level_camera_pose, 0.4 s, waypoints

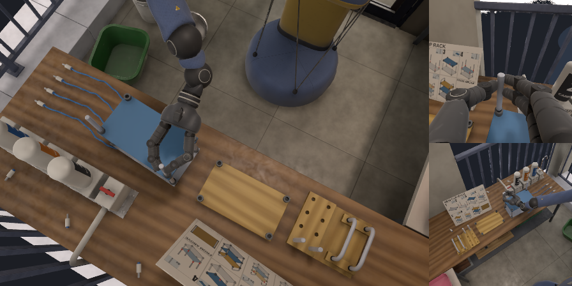R -141 861 190, -36 30 -88, -93 0 38, 6, tips 0 -15 176, 15 13 178, -15 14 178. Base. Camera 1112, 0 96 28, 100 0 0
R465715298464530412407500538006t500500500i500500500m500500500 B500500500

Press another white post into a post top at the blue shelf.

R465717298464530412407500538000t500528485i500473486m500473487
